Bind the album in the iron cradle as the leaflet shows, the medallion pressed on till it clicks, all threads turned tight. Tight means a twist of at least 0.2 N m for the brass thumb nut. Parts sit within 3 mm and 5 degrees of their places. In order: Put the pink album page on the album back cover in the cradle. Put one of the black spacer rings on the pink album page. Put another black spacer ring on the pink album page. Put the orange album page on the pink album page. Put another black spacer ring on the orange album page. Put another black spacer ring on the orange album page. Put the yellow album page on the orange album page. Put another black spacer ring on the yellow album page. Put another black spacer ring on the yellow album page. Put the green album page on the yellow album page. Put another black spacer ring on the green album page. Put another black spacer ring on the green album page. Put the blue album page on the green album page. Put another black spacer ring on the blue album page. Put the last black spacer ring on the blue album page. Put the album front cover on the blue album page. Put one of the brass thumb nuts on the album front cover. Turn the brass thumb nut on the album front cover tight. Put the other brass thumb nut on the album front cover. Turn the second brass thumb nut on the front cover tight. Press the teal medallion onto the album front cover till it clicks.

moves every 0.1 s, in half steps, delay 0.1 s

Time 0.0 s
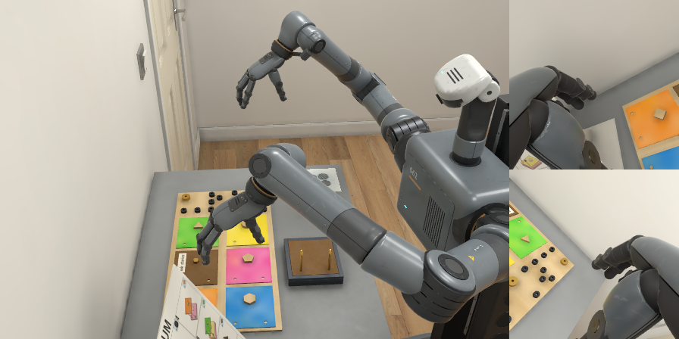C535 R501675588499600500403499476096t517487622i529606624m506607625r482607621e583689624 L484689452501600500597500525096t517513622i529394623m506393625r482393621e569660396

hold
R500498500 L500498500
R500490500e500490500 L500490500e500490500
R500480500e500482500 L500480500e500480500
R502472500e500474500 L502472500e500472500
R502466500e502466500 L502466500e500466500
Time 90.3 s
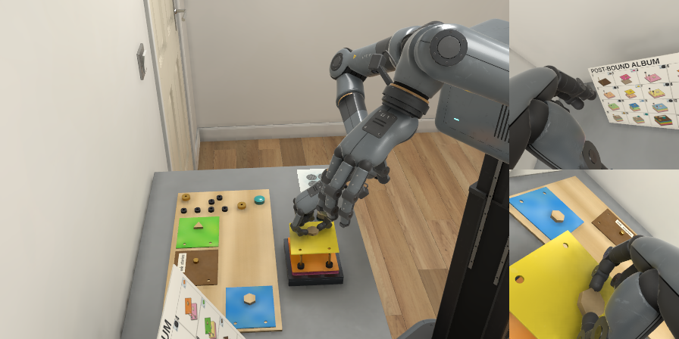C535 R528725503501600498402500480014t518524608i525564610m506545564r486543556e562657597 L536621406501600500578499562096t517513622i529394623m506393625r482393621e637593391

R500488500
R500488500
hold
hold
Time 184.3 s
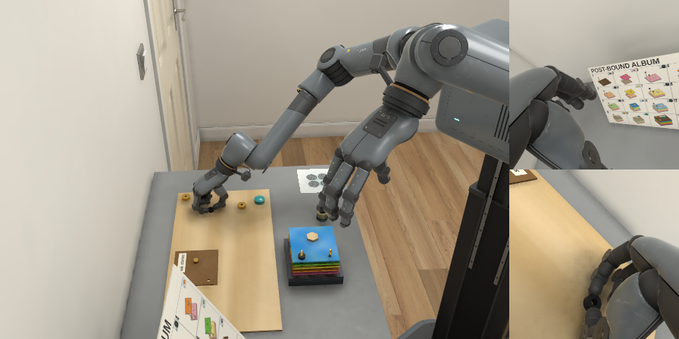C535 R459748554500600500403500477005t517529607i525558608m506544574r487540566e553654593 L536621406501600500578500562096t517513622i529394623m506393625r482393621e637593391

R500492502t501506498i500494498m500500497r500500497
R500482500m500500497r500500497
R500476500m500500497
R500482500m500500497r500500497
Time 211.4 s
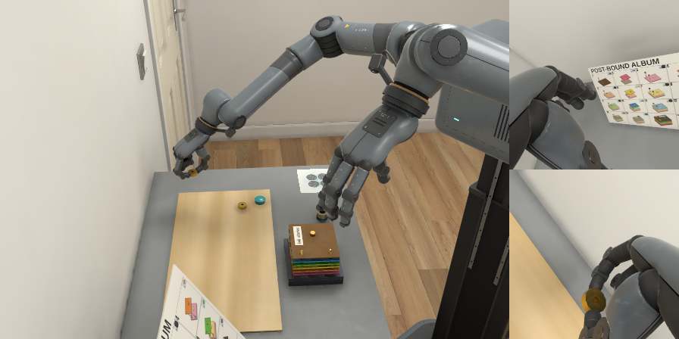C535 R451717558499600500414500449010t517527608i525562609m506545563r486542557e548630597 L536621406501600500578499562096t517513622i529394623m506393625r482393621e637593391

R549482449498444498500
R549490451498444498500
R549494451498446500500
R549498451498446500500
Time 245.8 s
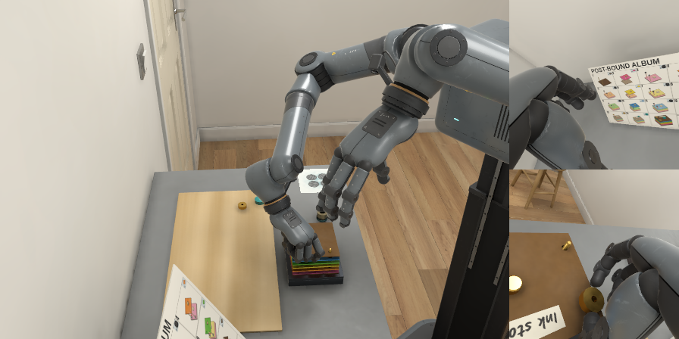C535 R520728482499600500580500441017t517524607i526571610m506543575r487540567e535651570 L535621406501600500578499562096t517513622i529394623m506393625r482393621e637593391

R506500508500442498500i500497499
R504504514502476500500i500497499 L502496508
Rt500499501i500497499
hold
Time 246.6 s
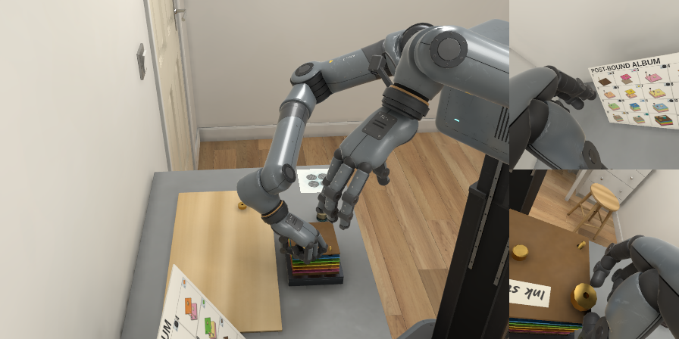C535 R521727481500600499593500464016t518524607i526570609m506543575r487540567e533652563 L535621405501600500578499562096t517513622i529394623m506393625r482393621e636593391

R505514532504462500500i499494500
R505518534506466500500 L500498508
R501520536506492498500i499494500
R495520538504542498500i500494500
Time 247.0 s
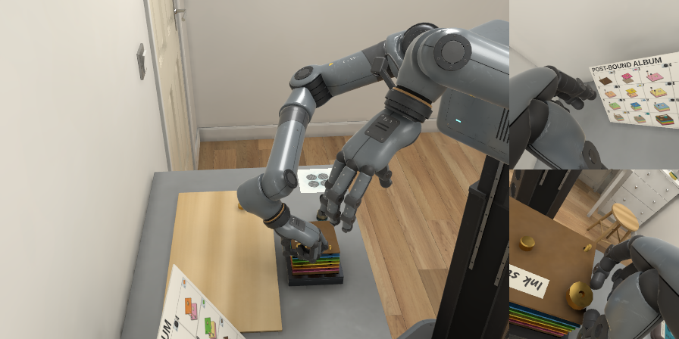C535 R522726481500600500598500481012t518527607i526567610m506543575r487540567e532653559 L536622404500600501578499563096t517513622i529394623m506393625r482393621e637593391

R493518540504584500500t499497500i499494499 L495494518
R491516540504606500500i499494499e533478599
R493516534502612500500i500495499e535468597
R497514528504606502500t502503500i499493497m500500499e536468585 L500498508
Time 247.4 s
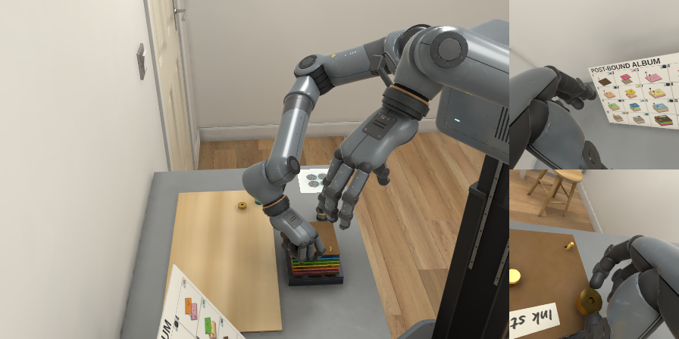C535 R521728484501600501560500420016t516524607i526570612m506543575r487540567e538649577 L535621406501600500578499562096t517513622i529394623m506393625r482393621e636593391

R497510520504598502500t501505500i499491496m500500498r500500498e540482569 L502500502
R496506514500590502500m500500497r500500497e552512559 L502500500
R494504512500586502500m500500497e563540548
R494502508500586502500m500500497r500500497e577568534 L498500502
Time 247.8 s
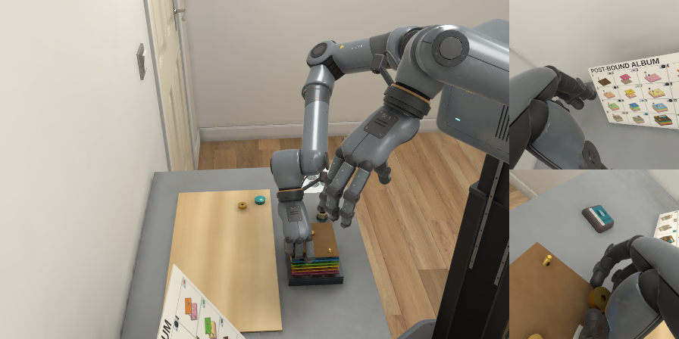C535 R521728486501600502496502400011t517529607i526569610m506543572r487540564e548651590 L536621406501600500578499562096t517513622i529394623m506393625r482393621e637593391

R494504508500594502500e599596517
R494502510500602502500t501501499m500500498r500501498 L498500502
R496500512500610504500i499492496m500500498
R494500516502618504500t501502499i499491496m500501498r500501498 L498498504
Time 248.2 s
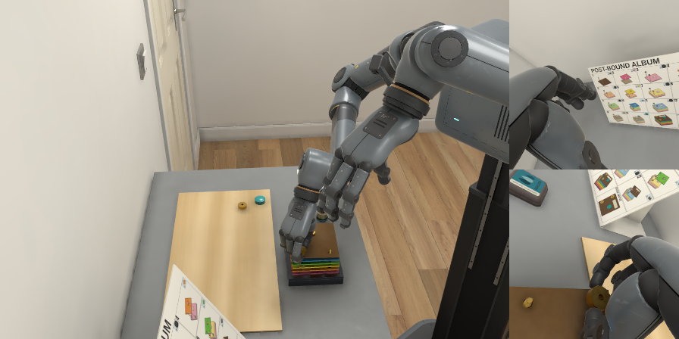C535 R522728486501600501430502428009t517529606i526567610m506543570r487541562e570673588 L536621405501600500578499562096t517513622i529394623m506393625r482393621e637593391

R495502518502624504500t500500501i499494498
R495506520502624502500t501500501r500500499e573574398
R495510522502618502500t501501500i500495498e551554392
R497512524504610500500t501502500i499494498m500500499e539540393 L492500510
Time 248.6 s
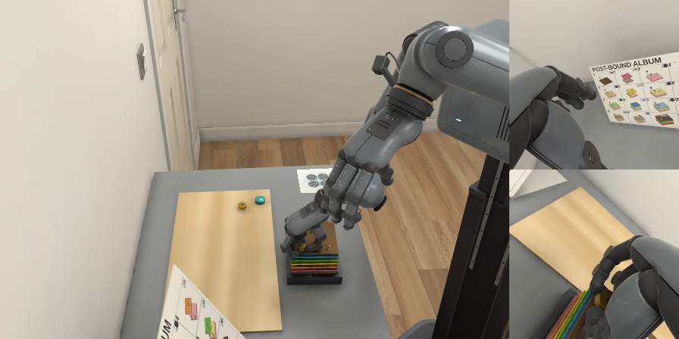C535 R522727486500600500400500507007t517530605i525563608m506544568r487542560e586690566 L536621405501600500578499563096t517513622i529394623m506393625r482393621e637593391

R501512526504578500500t501503500i500495498r500500499 L494498512
R503512528502536500500i500495500m500500498
Rt501503500
Rt501504500i500495500m500500498r500501498
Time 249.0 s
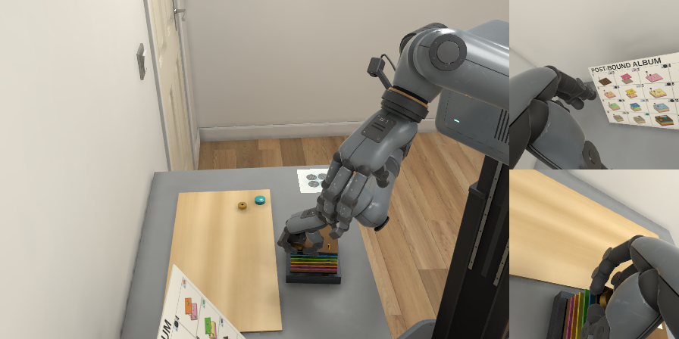C535 R521727486500600500408500539002t518533605i525559606m506544566r487542559e588693556 L535622405501600500578499562096t517513622i529394623m506393625r482393621e636593391

R507512524502506500500t501505500i500494499
Rt500503500i500496499r500500499
R504514516502502500500t499496502i500503501m500499504r500499503 L502498504
R504512516500482500500t499490502i501510502m500500506r500498507
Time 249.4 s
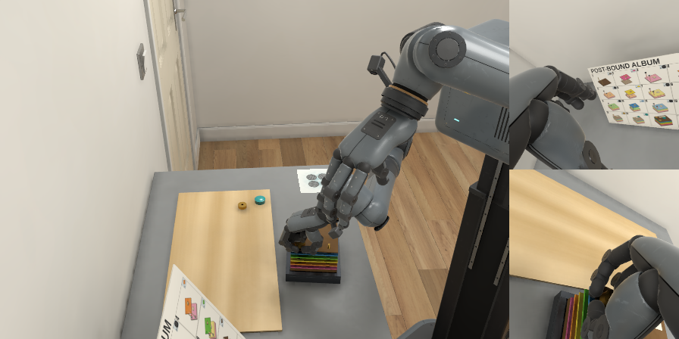C535 R522728487500600501408499539000t518536604i525556606m506544566r487542559e588693556 L535621405501600500578499562096t517513622i529394623m506393625r482393621e636593391

R502510516500450500500t499489504i501512503m500500506r500498508
R496506516498422500500t499488504i501513503m500500506r500499506
R492502514498404500500t498489503i501511502e463452613
R494502508498396500500t499491502i501508502m500500503e447438612 L498500506
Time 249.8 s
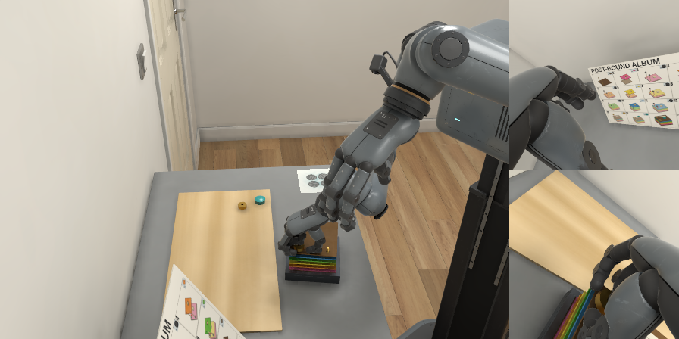C535 R521729488500600502401500486015t518525607i526570609m506544574r487540567e584687573 L536621406500600500578500562096t517513622i529394623m506393625r482393621e636593391

R496504498498394498500t498493501i500502500e435428596 L498500502
R498504496498394498500i500498500
R500504496498394500500t498497500i500496499 L502502494
R500504496496398498500t498499501
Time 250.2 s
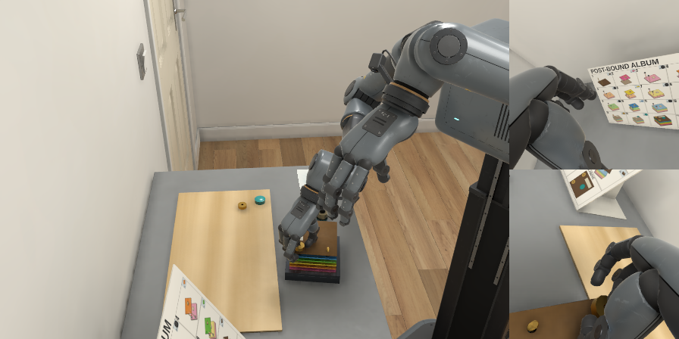C535 R521729487500600503441502419020t518520607i526570609m506544575r487540567e566670590 L536621406500600500578500562096t517513622i529394623m506393625r482393621e637593391

R498504500496406498500 L498500502
R496504502498412498500t498501501
R492506504498414498500t498501501 L494500502
R490506502498416498500t497502501
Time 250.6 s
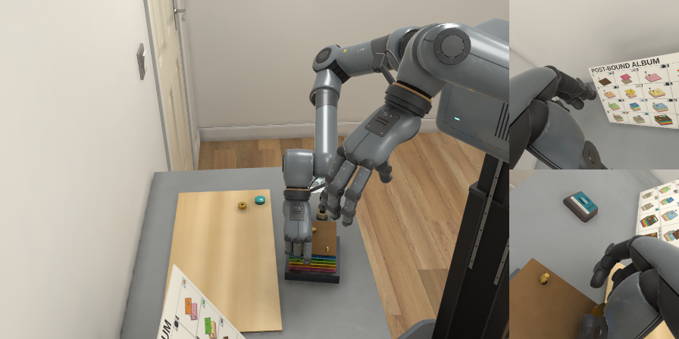C535 R522728487500600502506502400018t520521606i526569609m506544575r487540567e545648588 L537621406500600500578500562096t517513622i529394623m506393625r482393621e637593391

R490506498496416498500t495501501
R492506494496418498500t494501502
R490506490496440498500t492501502
R490508492498472498500t494499503i500499500 L492504496
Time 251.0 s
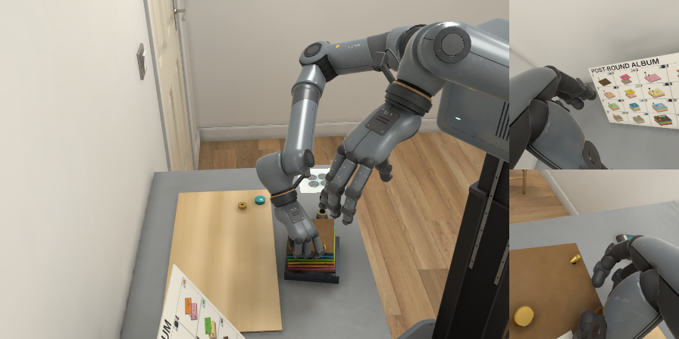C535 R522728487499600501554501416018t523523606i526570609m506544575r487540567e539646581 L537621407500600500578500562096t517513622i529394623m506393625r482393621e637593391

Rt494502501i499494498m500500498r500500498
R490510494m500500497r500500497
Rt495504500i500492498
Ri499492497m500500497r500500497
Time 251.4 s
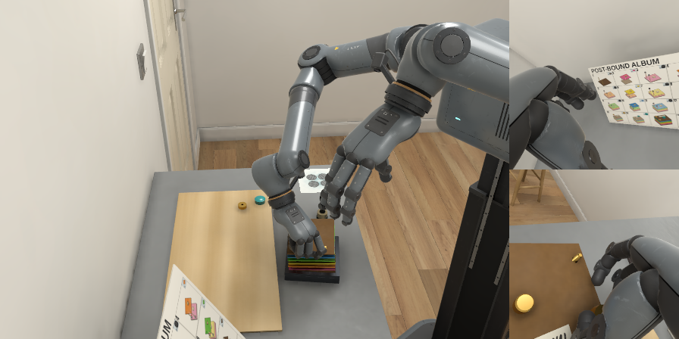C535 R522728486500600501559501419019t523522606i526572609m506544572r487540564e538647579 L537621407500600500578500562096t517513622i529394623m506393625r482393621e637593391

Rt495505500i499491497m500500497r500500497
R484510488498496500500t495506500m500500497
R479512479t495507500i499490497r500501499
R477514479
R482516485498500500500t494508500i499489496
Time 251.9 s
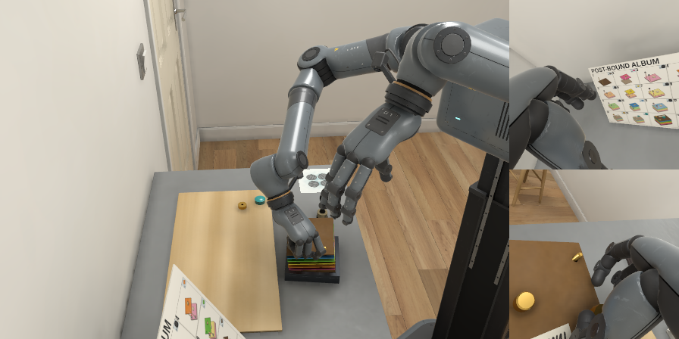C535 R521727485500600501560501420019t524522605i526571610m506544569r487541561e537649576 L537620407500600500578500562096t517513622i529394623m506393625r482393621e637593391

R484516490498510500500
R486518492498520498500
R488518494496522498500t495508501i499487495r500500499
R490516496496516498500
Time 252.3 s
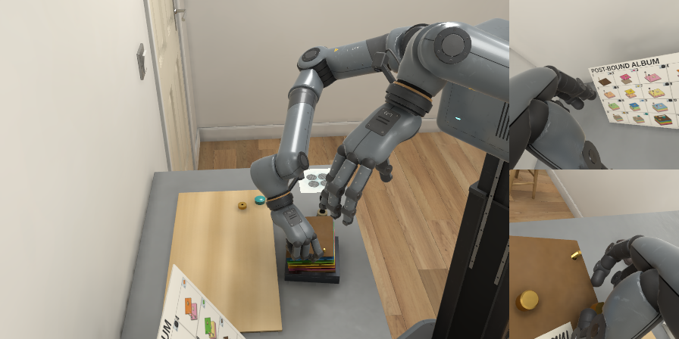C535 R520727484500600501552501415017t523524604i526570610m506544569r487541562e538648578 L537621407500600500578500562096t517513622i529394623m506393625r482393621e637593391

R490516496496512498500
R490516494498510500500
R492516492498510500500
R492516492496512498500
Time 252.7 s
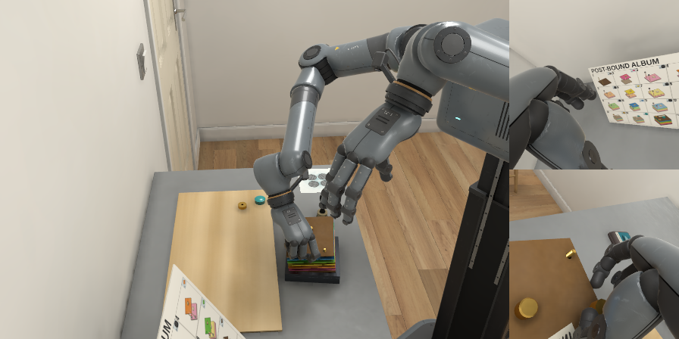C535 R520727484499600501545501411015t522525604i526569610m506544569r487541561e538647580 L537621407500600500578500562096t517513622i529394623m506393625r482393621e637593391

R492516494496512498500
R492516494498512498500
R492516494498512498500
R492516494498512500500
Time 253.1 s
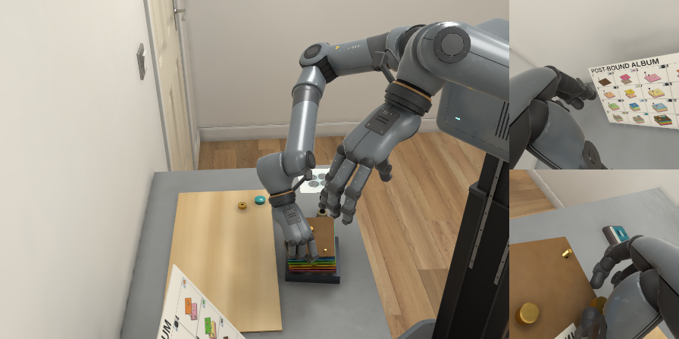C535 R520727484500600501537501407013t522526604i526568610m506544569r487541561e539647581 L537621407500600500578500562096t517513622i529394623m506393625r482393621e637593391

R492514494496512500500t496506501i499490494m500500499
R492514494496512498500
R492514494498518498500t497507501i499489494r500501499
R492514494498526500500
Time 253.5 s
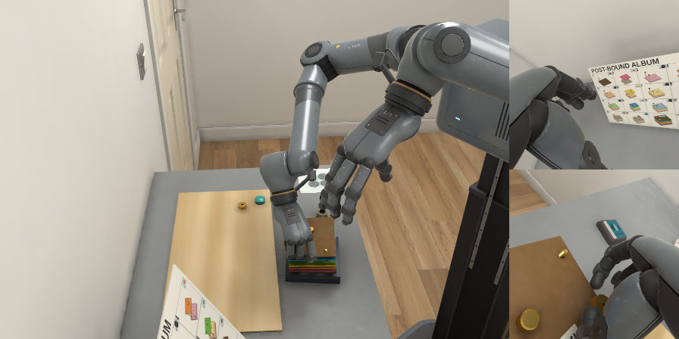C535 R520728485500600501529501404012t521527603i526567610m506544568r487541561e540647583 L537621407500600500578500562096t517513622i529394623m506393625r482393621e637593391

R492514494496532500500t498511500i499485492m500500499
R494514494496534498500
R494512494498534498500t499512500i499485492r500500499
R494512492498532500500
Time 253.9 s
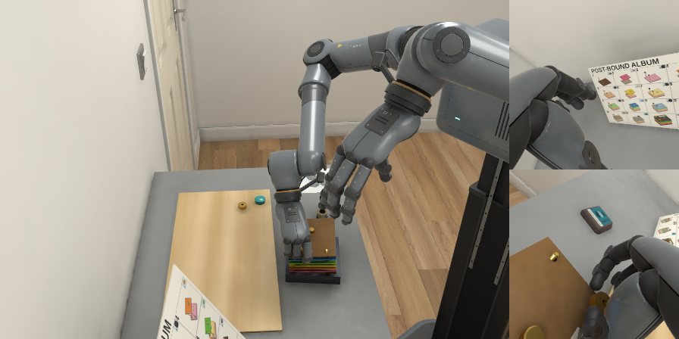C535 R520728485500600501507501400010t518529603i526565610m506544567r487542560e543647586 L537621407500600500578500562096t517513622i529394623m506393625r482393621e637593391

R492512492496532500500t501512499i499485491m500500499
R492512496496534500500t501513498i499485491
R492512496498534500500t501515496i499486492m500501498r500500499
R492512496498534500500
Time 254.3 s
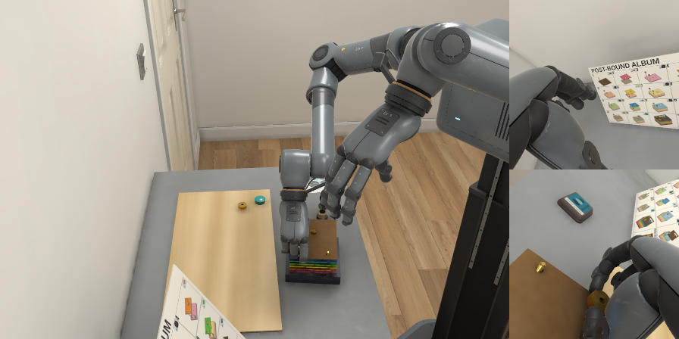C535 R520728485500600501483501401007t517529605i525560607m506544566r487542559e549653589 L537621406500600500578500562096t517513622i529394623m506393625r482393621e637593391

R490512496498534498500t502516495i499486492
R490512496498534498500
R490510496498534500500t503516495i499485491m500500499
R490510496498534500500
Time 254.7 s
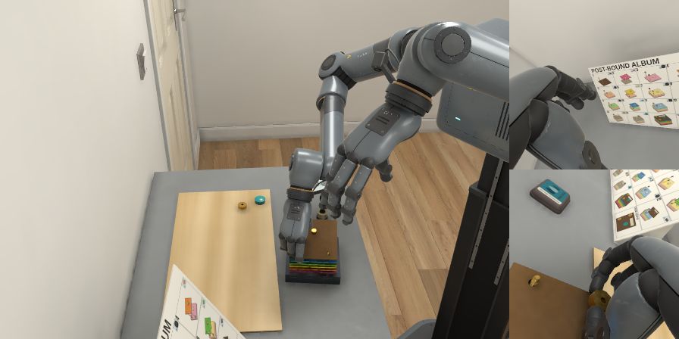C535 R520728485501600501460501408005t516531604i525560608m506545565r487542558e556661590 L537621406500600500578500562096t517513622i529394623m506393625r482393621e637593391

R488510498498534500500t504517494i499484490r500501499
R488510498498534502500
R490510498498534502500
R490510498498534500500
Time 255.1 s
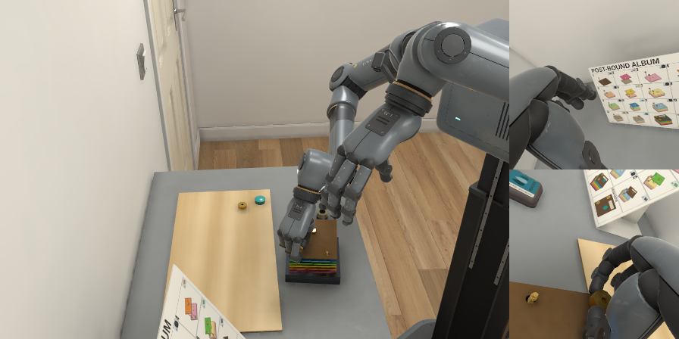C535 R520728485500600500440500420005t516531605i525560607m506545564r486543557e564669589 L537621406500600500578500562096t517513622i529394623m506393625r482393621e637593391

R490510498500534500500
R490510500500534500500
R490510500498534500500
R492510500500534500500
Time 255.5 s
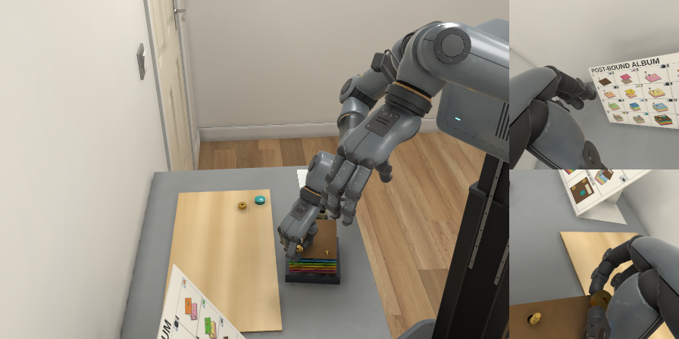C535 R520728485500600500423500437004t516531605i525559607m506545564r486543557e571676585 L537621406500600500578500562096t517513622i529394623m506393625r482393621e637593391

R492508500500534500500
R492508500500534500500
R492508500500534500500
R494508500500534500500
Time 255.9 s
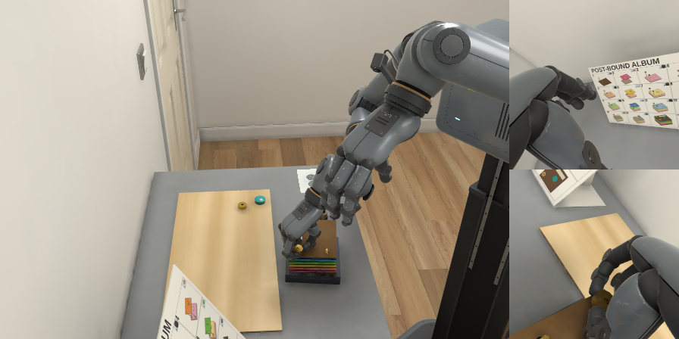C535 R520728486500600500410501457004t515531605i525558606m506545564r486543557e576682580 L536621406500600500578500562096t517513622i529394623m506393625r482393621e637593391

R494508500500524500500t505518493i499486492m500500499r500500499
hold
hold
R492504500t503512496i499491496
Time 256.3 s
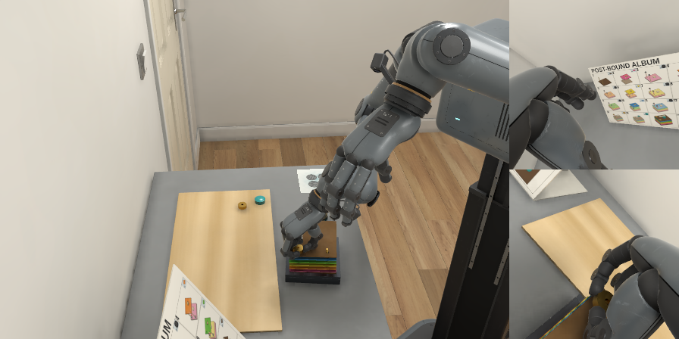C535 R521729486501600500405501469003t515531605i525557606m506545563r486543556e578684577 L536621406500600500578500562096t517513622i529394623m506393625r482393621e637593391

R492500498t501503499i500498499
R494500498t500499500i500501500r500500501
R494500498t500498500
R496496498t500497500i500501499m500500501
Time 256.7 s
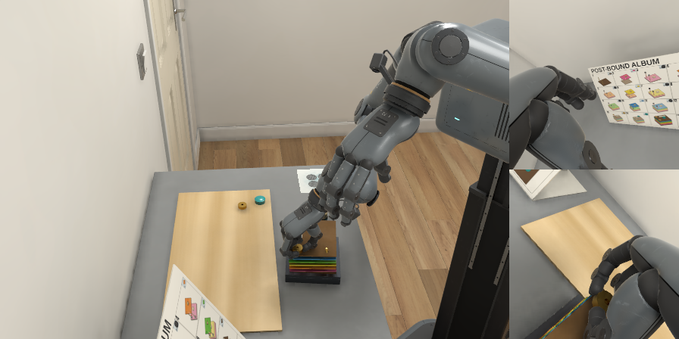C535 R520728486501600501405501469005t515530606i525559607m506545563r486543557e578684577 L536621406501600500578500562096t517513622i529394623m506393625r482393621e637593391

R496492498498502502500t500497500i500502499
R496486498t501493501i501509501m500499503r500499502
R498480498t502492500i501510502m500500506r500499505
R498476500t504492500i501509502m500500506r500499505
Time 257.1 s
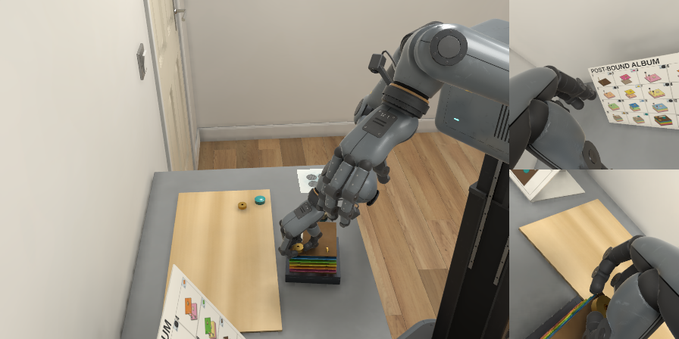C535 R520727486500600500405500470014t514523608i526564607m506544565r487542558e578684577 L536621406501600500578499562096t517513622i529394623m506393625r482393621e637593391

R500476500t504495499m500500506r500499505e488494502
Rt502500500i500502501m500500505r500499505e490496502
Rt500503501m500499504r500499504
hold
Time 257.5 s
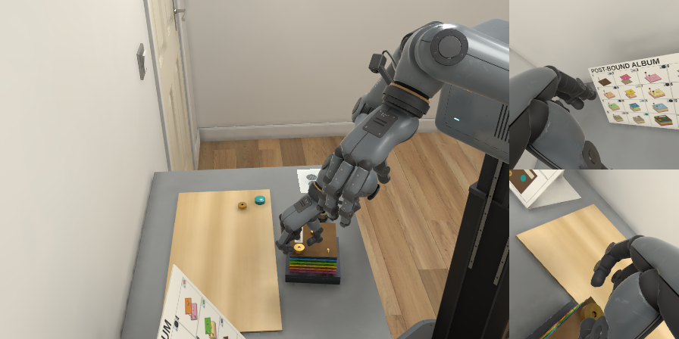C535 R520723486500600500405500470023t518518607i526571609m506544573r487541565e576683578 L536621406501600500578500562096t517513622i529394623m506393625r482393621e637593391

hold
R500498512500498500500t500502500i500498500m500500501
R501498522500492500500
R498500516500460500500t500506498i500494498m500500498r500500499
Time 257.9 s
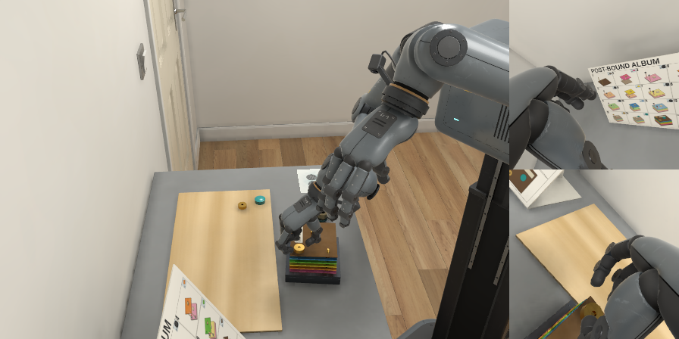C535 R520723487500600500405500469019t518521608i526570609m506543575r487541566e577682580 L536621406501600500578499562096t517513622i529394623m506393625r482393621e637593391

R498500504500422500500t500501500i500499500m500501500r500500501
R498500498500398500500t500505499i500496499m500500499r500500499
R498502496500390498500t499499500i500502501m500500501r500500501
R500500494498396498500i500502501
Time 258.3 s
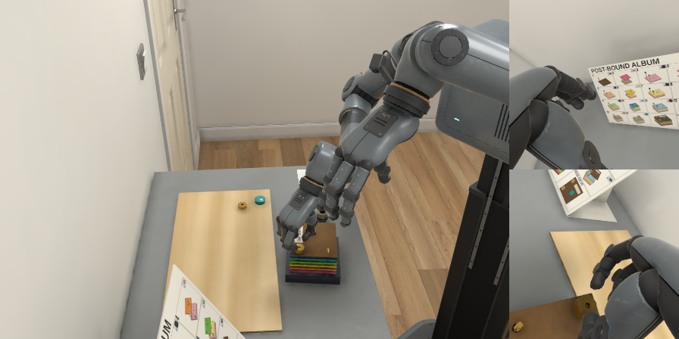C535 R519723488500600501439501421014t518525607i526566608m506544574r487541566e562664592 L536621406501600500578500562096t517513622i529394623m506393625r482393621e637593391

R500500496498406498500m500500501
R498500498498412500500t500499501
R498502498498414500500
R500502496498414498500
